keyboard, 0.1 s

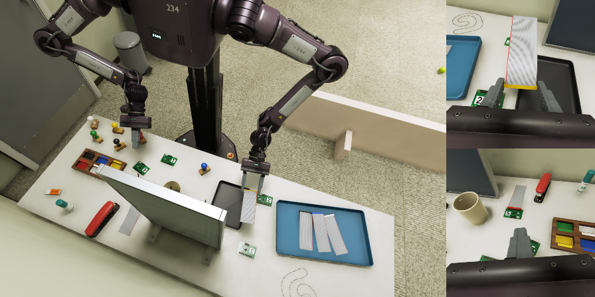R -336 804 474, -6 62 -78, -100 0 7, 0. L 132 875 316, -16 57 -80, -98 0 20, 54. Base. Camera 1741, 2 87 50, 100 -2 0

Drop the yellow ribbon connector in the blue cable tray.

L> d24 f4 s9 q1 x14
